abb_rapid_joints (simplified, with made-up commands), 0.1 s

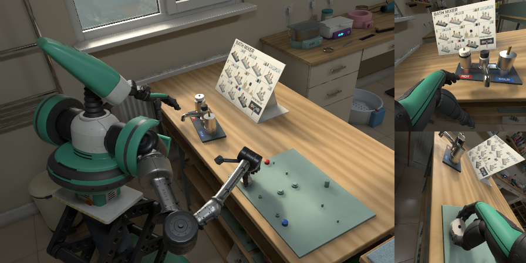R joints 126 137 -111 129 93 -65 -32, 312 -444 32, 0 0 -100, 91 41 0, 35, tips 15 22 124, 24 72 125, 6 72 125, -10 40 62, -21 40 55. L joints 45 36 -31 117 50 -73 42, 529 54 73, -6 -46 -89, -97 23 -5, 96, tips 15 12 123, 21 -106 124, 4 -106 125, -13 -107 122, -28 -104 102. Torso joints 171. Base. Camera -527 -834 927, 67 47 -58, 51 -85 -10
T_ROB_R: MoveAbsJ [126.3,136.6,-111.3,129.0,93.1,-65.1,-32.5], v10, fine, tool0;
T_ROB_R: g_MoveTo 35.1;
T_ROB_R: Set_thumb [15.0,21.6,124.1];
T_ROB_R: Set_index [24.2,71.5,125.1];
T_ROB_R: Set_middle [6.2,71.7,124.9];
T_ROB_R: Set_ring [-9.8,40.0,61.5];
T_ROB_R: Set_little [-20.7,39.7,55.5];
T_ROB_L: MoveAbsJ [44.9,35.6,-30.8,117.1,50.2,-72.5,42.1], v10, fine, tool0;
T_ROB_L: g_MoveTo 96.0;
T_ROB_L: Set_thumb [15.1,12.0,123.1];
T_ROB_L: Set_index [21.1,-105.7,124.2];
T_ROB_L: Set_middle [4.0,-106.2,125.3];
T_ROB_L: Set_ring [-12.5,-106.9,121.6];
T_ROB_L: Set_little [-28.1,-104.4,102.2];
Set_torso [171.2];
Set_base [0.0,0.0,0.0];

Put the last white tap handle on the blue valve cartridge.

T_ROB_R: MoveAbsJ [127.4,135.8,-109.1,130.1,93.6,-67.6,-30.1], v100, fine, tool0;
T_ROB_R: g_MoveTo 20.5;
T_ROB_R: Set_thumb [16.0,37.2,121.0];
T_ROB_R: Set_index [23.0,63.7,123.4];
T_ROB_R: Set_middle [6.1,64.6,122.8];
T_ROB_R: Set_ring [-9.8,40.0,59.8];
T_ROB_R: Set_little [-20.7,39.6,53.5];
T_ROB_L: MoveAbsJ [44.8,35.6,-30.8,117.0,50.2,-72.4,42.0], v10, fine, tool0;
